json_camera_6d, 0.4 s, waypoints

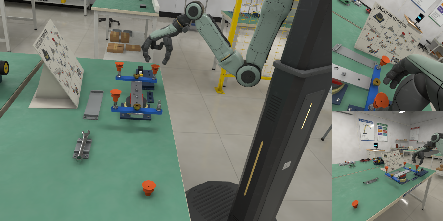R -43 -228 1299, -16 86 49, -97 -23 9, 55, tips 19 20 149, 30 93 150, 9 93 150, -14 48 80. Base. Camera 1432, 11 -87 -48
{"arm": {"position": [-0.043, -0.228, 1.299], "rotation": [-0.191, 0.455, -0.869, -0.969, -0.230, 0.092], "gripper": 0.055, "thumb": [0.019, 0.020, 0.149], "index": [0.030, 0.093, 0.150], "middle": [0.009, 0.093, 0.150], "ring": [-0.014, 0.048, 0.080]}, "base": [0.000, 0.000, 0.000]}

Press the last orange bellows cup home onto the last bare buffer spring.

{"arm": {"position": [-0.019, -0.150, 1.176], "rotation": [0.135, 0.493, -0.860, -0.979, -0.068, -0.192], "gripper": 0.055, "thumb": [0.019, 0.020, 0.149], "index": [0.030, 0.093, 0.150], "middle": [0.009, 0.094, 0.149], "ring": [-0.014, 0.048, 0.080]}, "base": [0.000, 0.000, 0.000]}
